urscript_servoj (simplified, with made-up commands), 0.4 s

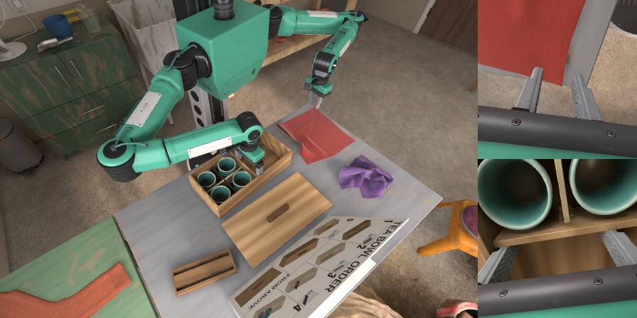R joints 84 65 -88 132 -94 89 -18, 424 -274 61, 0 1 -100, -99 11 0, 100. L joints 79 54 -86 135 80 -91 -20, 402 203 44, 2 1 -100, -98 17 -2, 35. Torso joints 498. Base. Camera 772 -667 800, -43 42 -80, 73 69 -3
right: servoj([1.4649, 1.1428, -1.5375, 2.2980, -1.6455, 1.5470, -0.3099])
right: rq_move(23)
left: servoj([1.3726, 0.9488, -1.4990, 2.3575, 1.4049, -1.5940, -0.3416])
left: rq_move(174)
set_torso([0.498])
set_base([0.000, 0.000, 0.0000])

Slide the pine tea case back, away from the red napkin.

right: servoj([1.4833, 1.1259, -1.5235, 2.3262, -1.6295, 1.5673, -0.2700])
right: rq_move(68)
set_base([0.000, 0.000, -0.0001])
